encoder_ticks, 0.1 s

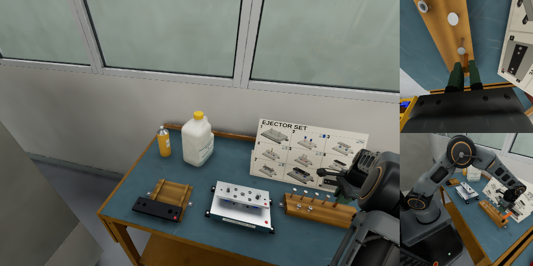R joints 32 37 85 0 57 63, 502 -278 96, 0 0 -100, 100 -9 0, 15. Torso joints 424. Base. Camera 26 181 687, 79 14 -59, 17 -99 0
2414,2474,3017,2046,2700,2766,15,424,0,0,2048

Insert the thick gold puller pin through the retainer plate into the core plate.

2414,2468,3015,2047,2707,2766,9,424,0,0,2048
